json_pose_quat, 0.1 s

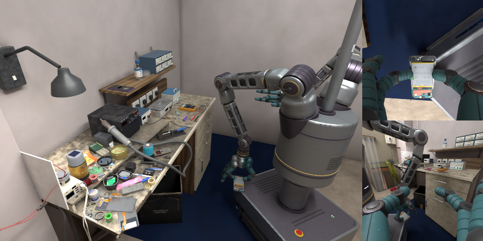R 501 -145 812, 0 100 1, 100 0 0, 74, tips 0 -53 232, 37 161 210, 0 50 235, -37 164 207. L 311 211 298, -1 1 -100, -60 -80 0, 51, tips 0 40 211, 37 -124 232, 0 -39 213, -37 -124 232. Camera -701 1115 1503, 81 -34 -47, -39 -92 -1
{"right": {"position": [0.501, -0.145, 0.812], "rotation": [0.503, -0.497, -0.497, -0.504], "gripper": 0.074, "thumb": [0.000, -0.053, 0.232], "index": [0.037, 0.161, 0.210], "middle": [0.000, 0.050, 0.235], "ring": [-0.037, 0.164, 0.207]}, "left": {"position": [0.311, 0.211, 0.298], "rotation": [0.003, -0.948, 0.318, 0.006], "gripper": 0.051, "thumb": [0.000, 0.040, 0.211], "index": [0.037, -0.124, 0.232], "middle": [0.000, -0.039, 0.213], "ring": [-0.037, -0.124, 0.232]}}

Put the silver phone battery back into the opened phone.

{"right": {"position": [0.500, -0.145, 0.812], "index": [0.037, 0.165, 0.206], "ring": [-0.037, 0.164, 0.206]}, "left": {"position": [0.311, 0.211, 0.299], "gripper": 0.035, "thumb": [0.000, 0.038, 0.210], "middle": [0.000, -0.036, 0.212]}}
